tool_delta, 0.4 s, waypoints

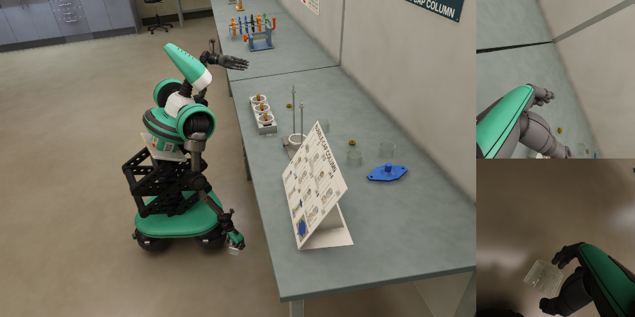R -199 1665 1431, -32 95 2, 89 31 -34, 62, tips 16 8 125, 24 85 126, 6 85 125, -10 40 66, -22 39 60. L -69 741 1985, 66 -4 -75, -70 -41 -59, 96, tips 15 12 123, 21 -106 124, 4 -106 125, -13 -107 122, -28 -104 102. Base. Camera 1740, -6 58 81, 99 11 0

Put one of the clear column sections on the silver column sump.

R503504523499500500499t500500500i500500500m500501500r500500500l500500500 L500500500500500500500
